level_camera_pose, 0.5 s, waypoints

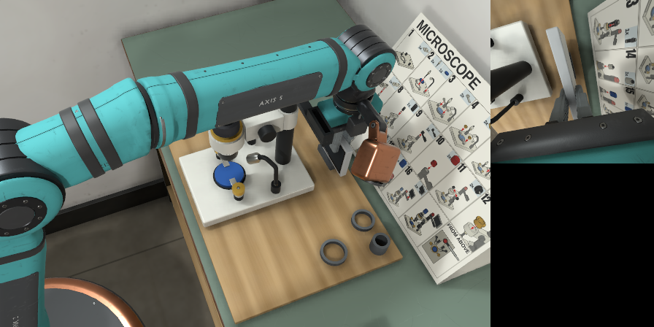R 182 764 582, 0 100 -1, 93 1 36, 14. Camera 864, -1 82 57, 100 1 0
R546691396500600499593501536014

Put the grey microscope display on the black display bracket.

R544644394500600500593500536000
